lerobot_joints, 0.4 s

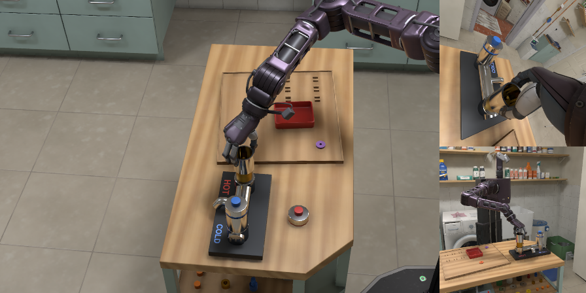R joints 67 72 -82 105 65 -44 24, 502 -290 143, 0 0 -100, 96 29 0, 44, tips 13 10 104, 21 66 105, 5 66 105, -8 33 51, -17 33 46. Torso joints 763. Base. Camera 885 755 1319, -21 -67 -72, -93 35 -6
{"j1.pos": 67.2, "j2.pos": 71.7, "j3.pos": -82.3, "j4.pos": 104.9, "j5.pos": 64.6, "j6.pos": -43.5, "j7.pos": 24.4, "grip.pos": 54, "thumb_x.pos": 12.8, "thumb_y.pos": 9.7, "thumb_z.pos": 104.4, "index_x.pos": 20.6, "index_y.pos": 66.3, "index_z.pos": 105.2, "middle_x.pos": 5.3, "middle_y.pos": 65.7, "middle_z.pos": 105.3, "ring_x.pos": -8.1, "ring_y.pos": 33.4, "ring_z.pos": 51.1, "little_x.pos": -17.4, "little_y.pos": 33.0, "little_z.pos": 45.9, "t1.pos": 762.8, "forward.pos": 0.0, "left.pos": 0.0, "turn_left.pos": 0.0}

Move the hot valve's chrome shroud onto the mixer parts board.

{"j1.pos": 71.0, "j2.pos": 77.0, "j3.pos": -79.1, "j4.pos": 110.1, "j5.pos": 69.6, "j6.pos": -49.4, "j7.pos": 23.2, "grip.pos": 36, "thumb_x.pos": 14.2, "thumb_y.pos": 32.8, "thumb_z.pos": 100.2, "index_x.pos": 19.2, "index_y.pos": 54.5, "index_z.pos": 103.3, "middle_x.pos": 5.1, "middle_y.pos": 53.2, "middle_z.pos": 101.8, "ring_x.pos": -8.1, "ring_y.pos": 33.4, "ring_z.pos": 48.9, "little_x.pos": -17.6, "little_y.pos": 34.2, "little_z.pos": 43.3, "t1.pos": 762.8, "forward.pos": 0.0, "left.pos": 0.1, "turn_left.pos": 0.0}
